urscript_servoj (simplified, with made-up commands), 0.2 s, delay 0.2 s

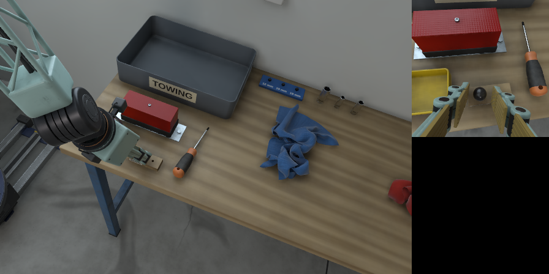R joints -6 50 106 62 29 53, 817 233 49, 10 44 -89, 97 -22 0, 44. Torso joints 167. Camera 1084 -180 825, -12 57 -81, 92 37 12
servoj([-0.1108, 0.8663, 1.8550, 1.0861, 0.5058, 0.9172])
rq_move(191)
set_torso([0.167])

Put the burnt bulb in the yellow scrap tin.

rq_move(228)
